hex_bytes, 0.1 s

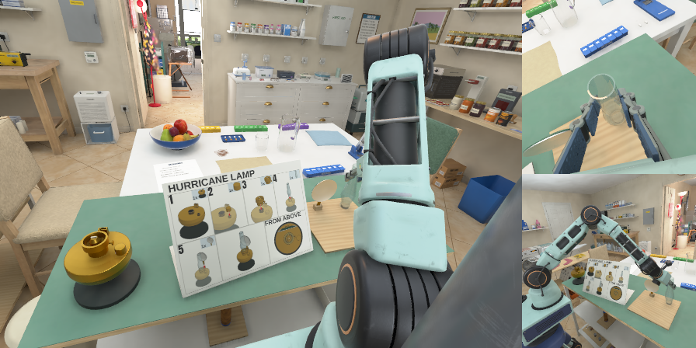R 395 482 831, -2 71 71, 100 0 3, 35. Base. Camera 635, 4 51 86, 100 -8 0

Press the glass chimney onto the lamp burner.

8907EE796800800800FFF800800800
